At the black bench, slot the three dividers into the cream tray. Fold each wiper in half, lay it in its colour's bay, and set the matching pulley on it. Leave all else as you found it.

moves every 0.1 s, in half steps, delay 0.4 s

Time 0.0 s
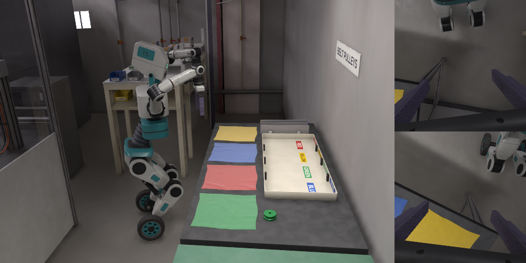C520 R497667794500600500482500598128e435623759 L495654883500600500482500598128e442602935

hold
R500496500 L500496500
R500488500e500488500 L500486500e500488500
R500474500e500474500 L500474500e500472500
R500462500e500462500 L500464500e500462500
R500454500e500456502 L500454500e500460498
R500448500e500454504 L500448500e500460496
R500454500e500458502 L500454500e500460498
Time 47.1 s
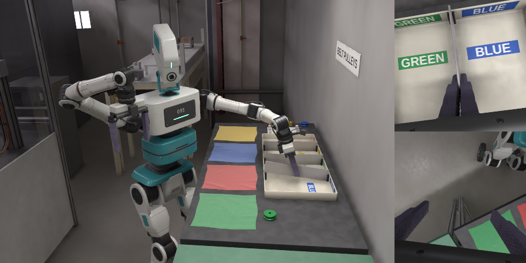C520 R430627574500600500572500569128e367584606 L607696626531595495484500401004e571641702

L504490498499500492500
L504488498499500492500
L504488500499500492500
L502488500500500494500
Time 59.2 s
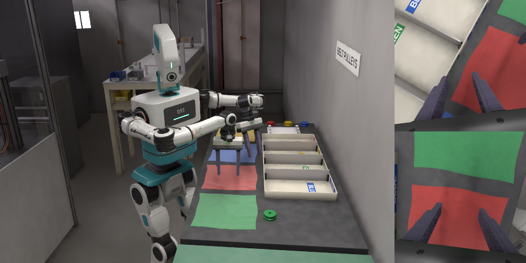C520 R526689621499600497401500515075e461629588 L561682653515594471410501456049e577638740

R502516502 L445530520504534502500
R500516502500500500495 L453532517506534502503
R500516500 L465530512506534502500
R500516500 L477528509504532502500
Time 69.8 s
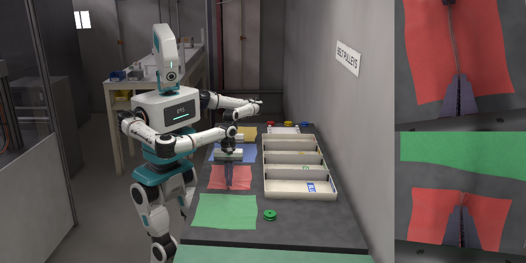C520 R527703622499600497401500516003e461636588 L533703664497597476401501516003e575647744

R500462498 L500462500
R500458500498500502500 L500456500496500502500
R502452498496500502500 L502454498
R502450500 L502450498496500500500
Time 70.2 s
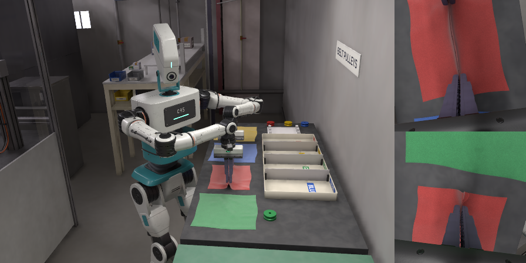C520 R527698622500600497401500516003e461634588 L533697664497597476401501515003e576644743

R502446498496500500500 L502446498496500500500
R502442498496500502500e503452508 L502442498496500502500
R504440498e503444510 L504440498496500502500
R504436498498500502500e497432512 L504436498496500500500
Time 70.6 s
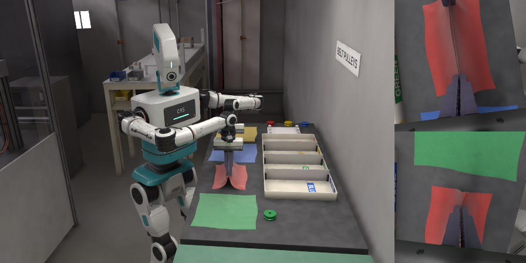C520 R527688622499600495401500516003e462628589 L533688664496596473401500515003e576640744

R502430498496500500500e499434516 L504432498496500500500
R502426498496500500500e497434520 L502428498496500502500
R504430498e499438522 L504430498496500502500
R504456498498500500500e499466514 L502456500
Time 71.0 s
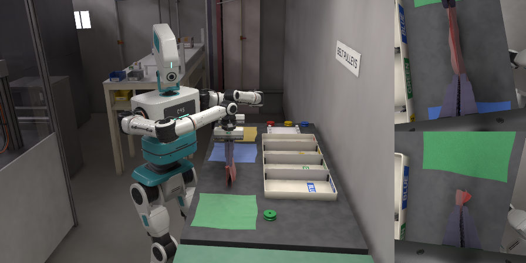C520 R528676622499600492401500516003e463619591 L534675664495595470401500515003e577635743

L500486500
R500500498
hold
hold
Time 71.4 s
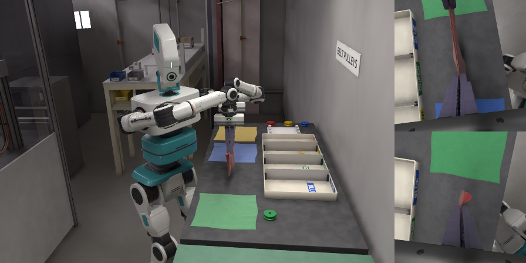C520 R528660621499600490401500515003e463604595 L535660663495594467401500515003e577628741

hold
hold
hold
hold
